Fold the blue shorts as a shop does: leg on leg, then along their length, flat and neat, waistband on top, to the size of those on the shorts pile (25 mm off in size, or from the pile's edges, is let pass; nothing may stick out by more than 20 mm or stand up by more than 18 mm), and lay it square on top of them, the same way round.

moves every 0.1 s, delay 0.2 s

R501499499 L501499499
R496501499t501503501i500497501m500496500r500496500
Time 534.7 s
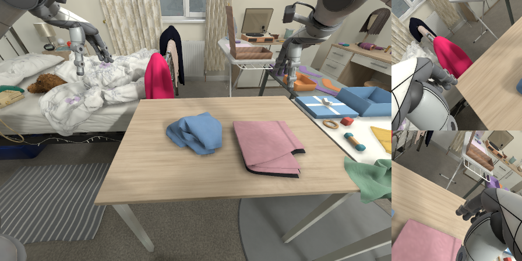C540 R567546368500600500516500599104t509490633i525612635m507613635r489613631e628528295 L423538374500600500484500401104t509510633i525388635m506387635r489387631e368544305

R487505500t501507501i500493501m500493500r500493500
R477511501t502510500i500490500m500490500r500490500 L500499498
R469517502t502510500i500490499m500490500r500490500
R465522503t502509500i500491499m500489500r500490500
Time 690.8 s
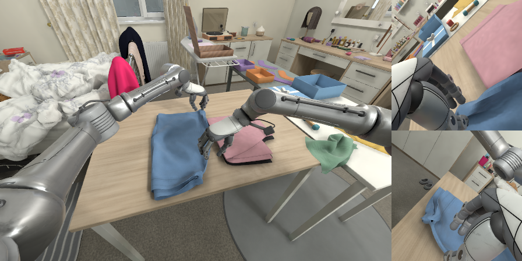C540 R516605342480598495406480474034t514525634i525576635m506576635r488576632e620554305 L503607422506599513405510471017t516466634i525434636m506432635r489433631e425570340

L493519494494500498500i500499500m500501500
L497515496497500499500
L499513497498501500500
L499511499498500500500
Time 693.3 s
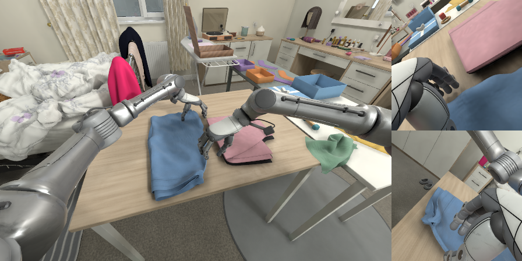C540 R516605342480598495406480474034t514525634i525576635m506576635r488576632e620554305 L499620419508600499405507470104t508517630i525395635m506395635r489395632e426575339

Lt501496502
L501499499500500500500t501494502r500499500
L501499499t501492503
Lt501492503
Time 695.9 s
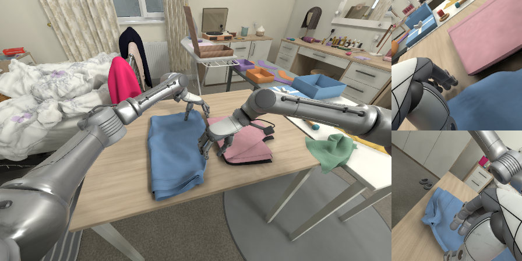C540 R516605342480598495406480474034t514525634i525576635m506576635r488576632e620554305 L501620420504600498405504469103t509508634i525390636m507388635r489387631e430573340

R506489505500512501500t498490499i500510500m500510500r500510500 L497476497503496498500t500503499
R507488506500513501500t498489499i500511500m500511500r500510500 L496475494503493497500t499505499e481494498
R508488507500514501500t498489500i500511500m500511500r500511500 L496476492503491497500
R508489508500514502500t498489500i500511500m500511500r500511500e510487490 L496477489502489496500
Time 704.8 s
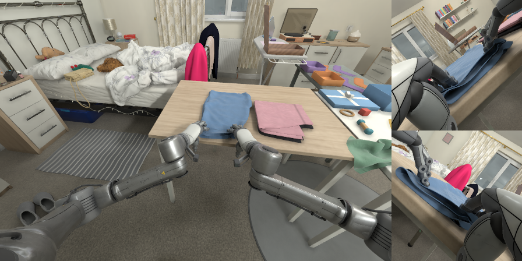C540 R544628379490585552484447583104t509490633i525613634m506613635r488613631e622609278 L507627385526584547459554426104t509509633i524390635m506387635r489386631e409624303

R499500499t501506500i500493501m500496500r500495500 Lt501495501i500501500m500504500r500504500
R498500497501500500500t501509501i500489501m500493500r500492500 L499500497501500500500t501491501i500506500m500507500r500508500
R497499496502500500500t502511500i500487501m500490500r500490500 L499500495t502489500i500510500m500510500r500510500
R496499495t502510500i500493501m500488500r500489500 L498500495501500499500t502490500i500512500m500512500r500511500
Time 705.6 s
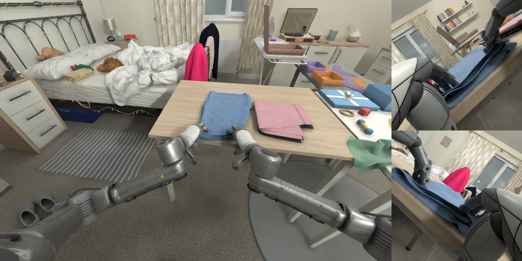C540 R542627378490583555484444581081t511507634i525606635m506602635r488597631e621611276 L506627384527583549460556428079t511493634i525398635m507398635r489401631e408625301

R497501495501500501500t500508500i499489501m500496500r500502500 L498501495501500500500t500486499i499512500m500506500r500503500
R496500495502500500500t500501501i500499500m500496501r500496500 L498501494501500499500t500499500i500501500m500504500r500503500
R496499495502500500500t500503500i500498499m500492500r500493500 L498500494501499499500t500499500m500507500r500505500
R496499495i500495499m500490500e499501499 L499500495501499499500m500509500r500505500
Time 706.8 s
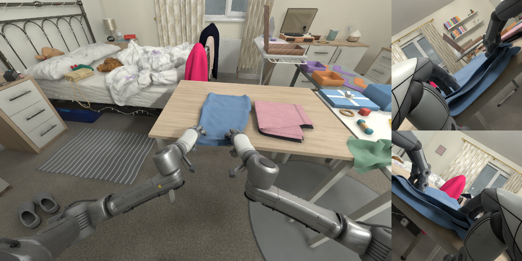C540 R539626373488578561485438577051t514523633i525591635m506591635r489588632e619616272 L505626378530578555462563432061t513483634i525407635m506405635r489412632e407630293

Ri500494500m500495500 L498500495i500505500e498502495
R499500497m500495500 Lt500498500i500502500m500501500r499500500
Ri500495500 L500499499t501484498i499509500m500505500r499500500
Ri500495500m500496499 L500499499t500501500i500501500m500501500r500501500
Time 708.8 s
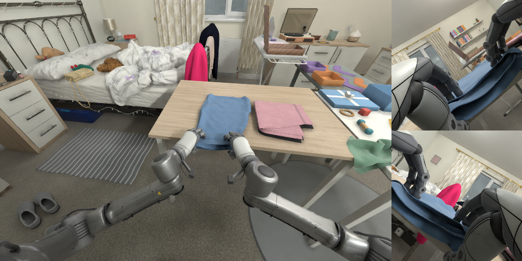C540 R537624370486572568486431571041t514525635i525586636m506579636r488574631e617621267 L505624376533572561465569437037t515473634i525420635m506421636r489425632e407634287

R499498500503500501500t501505500m500494500r500494500 L500498500i500505500m500505500r500505500
R499498500503500501500t501505500m500494500r500494500 L500498499502500499500t501496500i500505500m500505500r500505500
R499498499t501505500m500494500r500494499 L501498498503500499500t501496500i500506500m500506500r500506500
R499498498502500500500t501505500m500493499r500493499 L501498498503500498500i500506500m500506500r500506500
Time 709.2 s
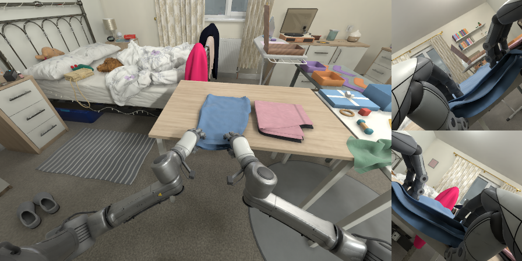C540 R536623371486569571486428568034t515530635i525586636m506574636r488569632e616623266 L505623376535570563466572439029t515470634i525425636m507425636r488430632e409635285

R499498497503500501500t501505500m500493499r500493499 L500498497502500498500t501496500i500506499m500506499r500507499
R499498497503500501500t501505500m500493499r500494500 L500498497502500499500t501496500i500507499m500507499r500507499
R498498497503500500500t501506500m500493500r500494499 L500498497502500499500t501496500m500506499r500507499
R498498498503500500500t501506499m500493499r500493499 L500498498502500499500t501496500i500504500m500506500r500506500
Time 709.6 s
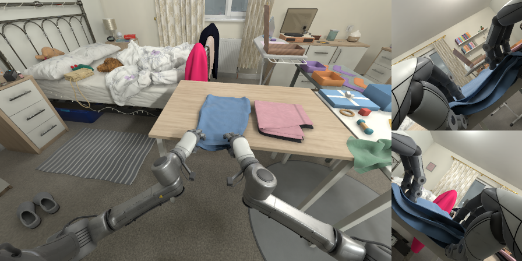C540 R536623370485566573487425565025t516536635i525586636m506567636r488563632e615624265 L505622375536566565468575442017t516465634i525432635m507432636r488437632e410637283

R499498500502500501500t501506499m500493499r500493499 L500498499502500498500t501496500i499504500m500506499r500506499
R500499500502500501500t501506500m500492499r500493499e499501499 L501499500503500498500t501496500i499504500m500506499r500507499
R500500500502500501500t501505500m500492499r501493499e499502498 Lt501495500i500505500m500507499r500507499
R500501499502500500500t500503499i500499500m500496498r501499499e498503498 L500500499502500499500t501495500i500505500
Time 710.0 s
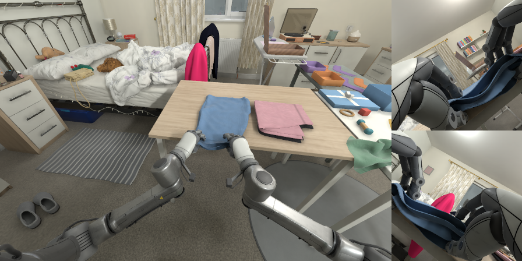C540 R536622370485564576487423562018t517540635i525586636m506563637r488557632e614626263 L506622375538563568469577445008t517461634i525437635m507438636r488442632e411638281

Rt502513496i500492500m500493497r500508499e498502499 Lt501494500i500506500m500507499r501502499
R500501500t502521492i499488498m500490495 Lt500498499i499508499m500503498
Rt503525490i499487498m500488495 Li499509498
Rt502521491 Lt501490498i499506498m499505498r500503499
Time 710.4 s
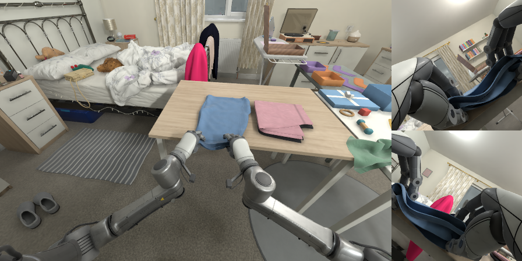C540 R536621370485562577487421560016t517541635i525584636m507562637r489559632e614626263 L506621375538561569470579447005t517460636i525440637m507440637r488444633e413640279

Rt502517492m499486494r500499499 Lt502481495i498508497m499508498r500504498
Rt501517493m498485494r500498499 Lt503473491i497512494m499510496r500505498
Rt501516493r500497499 Lt503473489i496515493m499511495
Rt501516493 Lt503473490
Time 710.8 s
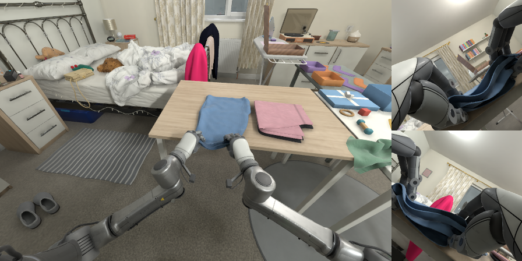C540 R536621371485562577487421560003t519550632i524573634m508565638r488564631e614627263 L506621375538561569470579447003t517460636i526442637m507440637r489445632e413640279

Rt501515493i500497499 L499502500t503474490i497516494
Rt501515493 Lt503474490
R501497500499501501500t501515493 L499498500498500500500t503475490
R501491499497501501500t501515494 L499492500496499500500t503474490
R501483498494500502500t501515494 L498484499493499500500t503474490
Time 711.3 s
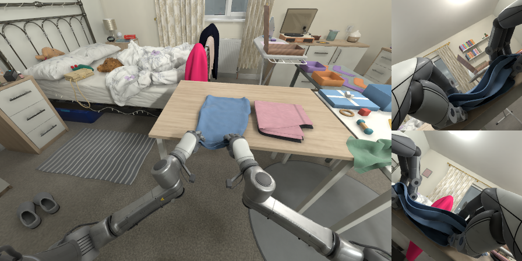C540 R535621370485562577487421560001t519551632i524573634m506565638r488562631e614627263 L506621375539561569470579447002t517458635i526441637m506440637r489445632e413640279

R501474497491500502500t501515494 L498475497491500501500t503475490
R500469497490501502500t501515493m500484493r500499500e512474525 L499469497490500501500t503475490e488474537
R500468498491501502500t501515493i500496499e509474527 L499468498491499501500t503475490r500502499e493475537
R500469498492502502500t501515493e506476526 L499469499491498501500t503475490
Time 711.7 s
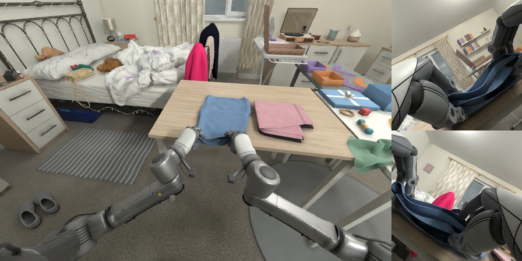C540 R536615370483567572490426567001t519552633i524573634m506564639r488561631e616622267 L505616374538567564470574440001t517458635i526441637m506441637r489448631e409635286

R500469499492502502500t501515493 L500469499491498501500t503475490
R499469499492502502500t501515493 L500468499492498501500t503474490
R499469499492502502500t501515493 L500469499492498501500t503474490
R500468499491502502500t501515493 L500469499491498501500t503474490
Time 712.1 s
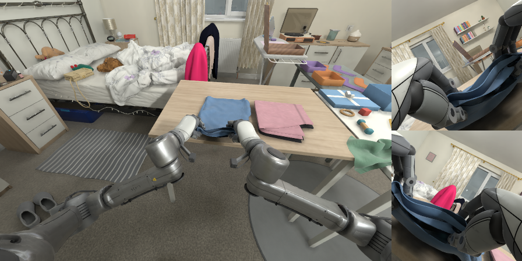C540 R536603369483575563493435576001t519552633i525573634m507564639r488561631e619612278 L505603374536575555471565430001t517458635i526442637m506441637r489448630e408625300

R500468500491502502500t501515493e500471525 L500469499491498501500t503474490
R500468500492502502500t501516493e500471523 L500468500492498501500t503474490
R500469500493502502500t501516493e498474521 L500468500493499501500t503474490
R500469500494501502500t501516493e498475519 L500469500493499501500t503474490
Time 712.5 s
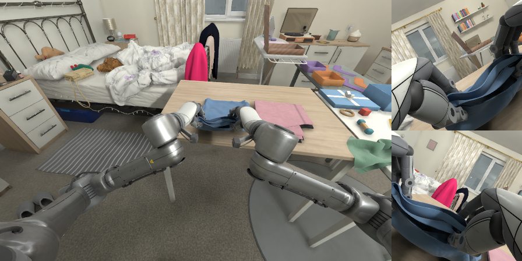C540 R536591369481582554497445583001t519552633i525573634m507564638r488561631e619602288 L505591373534582546472555421001t517458635i526442637m506441637r489449630e412616312

R500469500494501501500t501516493 L500470500494499500500t503474490
R501469500494501501500t501516493 L500469501494498500500t503474490e509474521
R501469500494502502500t501516493 L500469501494498500500t503474490
R501469501494502502500t501516492 L500469501493499500500t503474490
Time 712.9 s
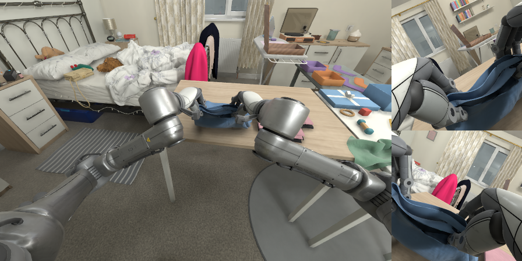C540 R536579369480587546500453588001t519552633i525573634m507564639r488561631e618590296 L505579374533587538473547416001t517458635i526442637m506441637r489449630e416606323

R500470501494501502500t501516492m499484493r501499500 L500470501493499500500t503474490
R500473501495501502500t501516492 L500473501494499501500t503474490
R500478500496501501500t501516493r500499500 L500478500496499501500t503474490
R500485500t501516493 L500486500498499500500t503474490
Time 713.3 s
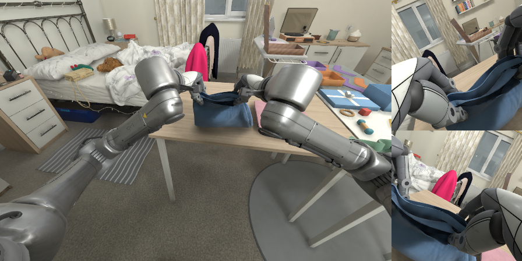C540 R536567369478590538503462592001t519552633i525573634m507564638r488561631e616580302 L505567374533590529475538411001t517458635i526442637m506441637r489449630e421594331

R500493499499500500500t501516493r500501500 L500493499t503474490
R500498499t501516493 Lt503474490
Rt501516493 Lt503474490
Rt501516493r500499500 Lt503474490
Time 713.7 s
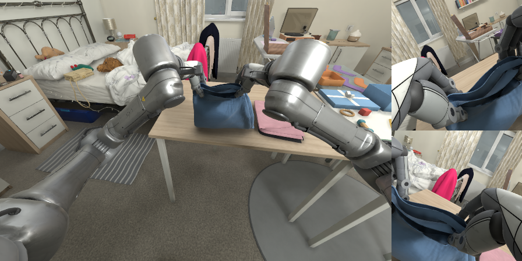C540 R536561370478591534504466594001t519551633i525573634m507564639r489560631e615575305 L505561374532591526476534409001t517458635i526442637m506441637r489449630e424589334

Rt501516492 L499499499t503474490
Rt501516492 Lt503474490
Rt501516492 Lt503474490
Rt501516493 Lt503474490
Rt501516493r500501500 Lt503474490
Rt501516493 Lt503474490
Rt501516493 Lt503474490
Rt501516493r500499499 Lt503474490
R500497499t501516493 L500498499t503474490
R500492499t501516493r500498500 L500492499499500500500t503474490
R500485499499501500500t501516492r500499500 L500485499t503474490e502486506
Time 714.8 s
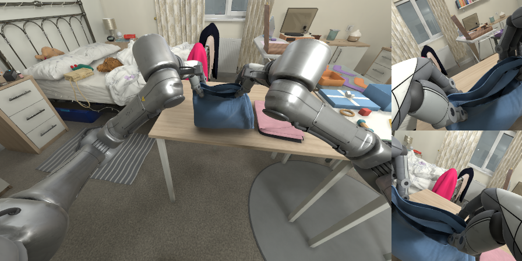C540 R536561370478591534504466594001t519551633i525573634m507564639r489561631e615575305 L505561374532591526476534409001t517458635i526442637m506441637r489449630e423589334

R500479500497502500500t501516492 L500479499497499501500t503474490e498475509
R500480503496502500500t501516493r500501500 L500480503496498501500t503474490e494470509
R501493510497502500500t501516493 L501494511497498501500t503474490e497481505
R503509518497502500500t501516493r500499500 L503510518497498501500t503474490
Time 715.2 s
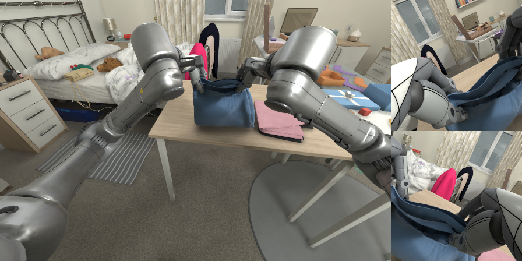C540 R536556370478592533506468594001t519551633i525573634m507564639r489560631e614571307 L505556374531592524476532408001t517458635i526442637m506441637r489449630e424583336

R504519522497501501500t501516493 L504519522497499501500t503474490
R504521521497501501500t501516493r500499500 L503521521497499500500t503474490
R503521518497501501500t501516493r500501500 L503521518498499500500t503474490
R503521517498501501500t501516492e499509498 L502521517498499500500t503474490
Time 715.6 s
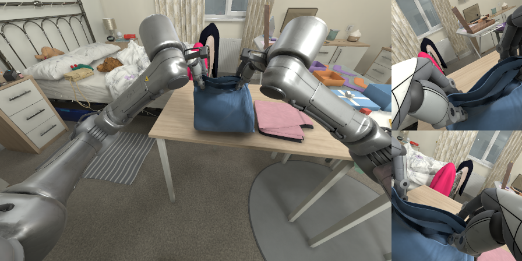C540 R537558377478593528508473596001t519551633i525573634m507564639r489560631e612570308 L506558381529594520478527406001t517458635i526442637m506441637r489449630e423579337

R503523516498500501500t501516492 L502523517497500500500t503474489
R503523516497500501500t501516493r500499500 L503524517497500500500t503474489
R503523517497501501500t501516493 L503524516497499500500t503474490
R503523517497501501500t501516493 L502523516497499500500t503474490
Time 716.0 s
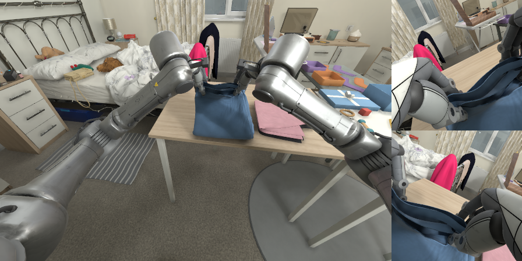C540 R538568384477594524509477597001t519551633i525573634m507563639r489561631e611574307 L508568389529594516479523405001t517458635i526442637m506441637r489449630e424584336

R503523517497501501500t501516493r500501500 L502522517497500500500t503474490
R503521518497501501500t501516493 L503521518497500500500t503474490e510510498
R504521519497500500500t501516493 L504521519496499501500t503474490e513509499
R504521520496500500500t501516493r500499500 L503521520496499501500t503474490
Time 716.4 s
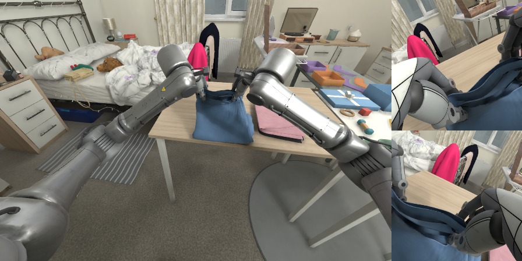C540 R539578392476595519510483598001t519551633i525573634m507563639r489560631e609578307 L509578397529595511479518404001t517458635i526442637m506441637r489449630e425588335

R504520520496501501500t501516493 L504520520496499501500t503474490
R503519520496501501500t501516492 L503520521496499501500t503474490
R503519521496501500500t501516492 L503519521496499501500t503474490
R504518522496501500500t501516493r500501500 L503518521496499501500t503474490
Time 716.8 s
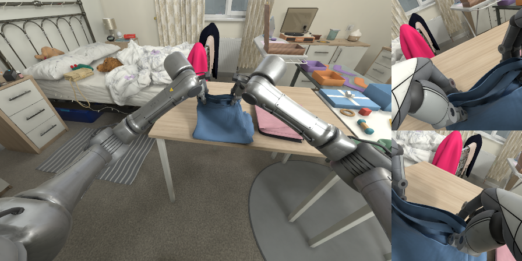C540 R541587400475596513511489599001t519551633i525573634m507563639r489560631e606580309 L510587405527596505480511403001t517458635i526442637m506441637r489449630e430590335

R504518522496501501500t501516493 L503518522496499501500t503474490
R504517521496501501500t501516493 L503517521496500501500t503474490
R503513516497501500500t501516493r500499500 L503513517497500500500t503474490
R502507511498500500500t501516493 L502508512498499500500t503474490
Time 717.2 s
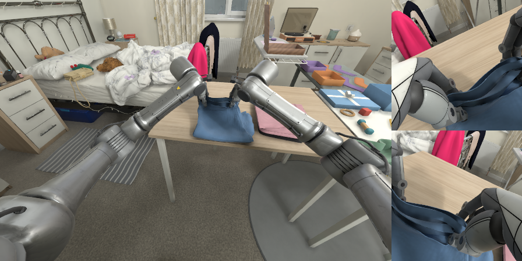C540 R542596410475597507511496599001t519551633i525573634m506563638r489561631e600580312 L512596414526597498481504402001t517458635i526442637m506441637r489449630e435588336

R501503505t501516493 Lt503474490
Rt501516493 L500499500t503474490
Rt501516492r500501500 Lt503474490
Rt501516492 Lt503474490
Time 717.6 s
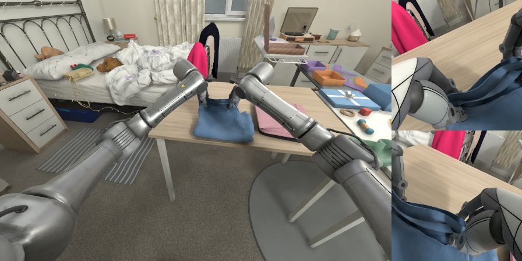C540 R543600415474597502511501599001t519551633i525573634m506563639r489560631e596578314 L512601420525597494481499402001t517458635i526442637m506441637r489449630e439586337

Rt501516493 Lt503474490
Rt501516493r500499500 Lt503474490 B501500500
Rt501516493 Lt503474490 B508500500
Rt501516493 Lt503474490 B519500501
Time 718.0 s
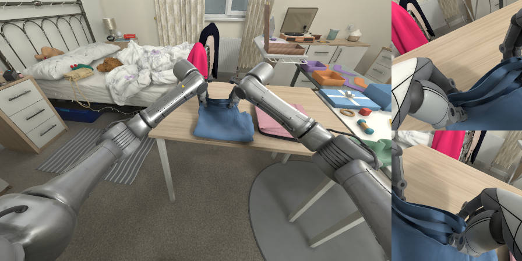C540 R543600415474597503512500599001t519551633i525573634m506563638r489561631e596579314 L512600420525597495481500402001t517458635i526442637m506441637r489449630e439586337

Rt501516493r500501500 Lt503474490 B528500501
Rt501516493 Lt503474490 B529500501
Rt501516493 Lt503474490 B522500500
Rt501516493r500499500 Lt503474490 B510500500
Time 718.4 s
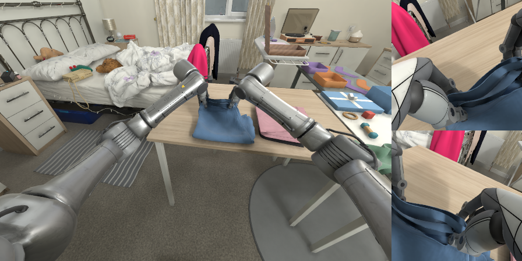C540 R543601416474597503512500599001t519551633i525573634m506563638r489561631e596579313 L512601420525597495481500402001t517458635i526442637m506441637r489449630e439586336

Rt501516492r500498499 Lt503474490
Rt501516492 Lt503474490
Rt501516493r500500499 Lt503474490
Rt501516493 Lt503474490
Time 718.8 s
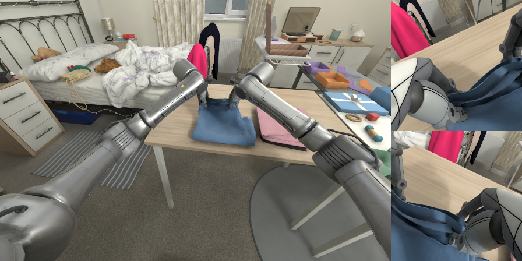C540 R543600415474597503512500599001t519551633i525573634m506563639r489560631e596579313 L512600419525597495481500402001t517458635i526442637m506441637r489449630e438586336

Rt501516493 Lt503474490
Rt501516493 L500498499t503474490
Rt501516493 Lt503474490
Rt501516493 Lt503474490
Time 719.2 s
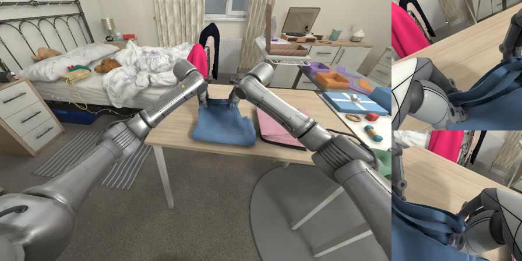C540 R543601415474597503512500599001t519551633i525573634m506563638r489560630e596579314 L512601420525597495481500402001t517458635i526442637m506441637r489449630e439586337

Rt501516493 Lt503474490
Rt501516493 Lt503474490
Rt501516492 Lt503474490
R500500500t501516492 L499500500t503474490
R499502503498501500500t501516493 L498502503498500500500t503474490
R498506506496501500500t501516493 L498506507496499501500t503474490
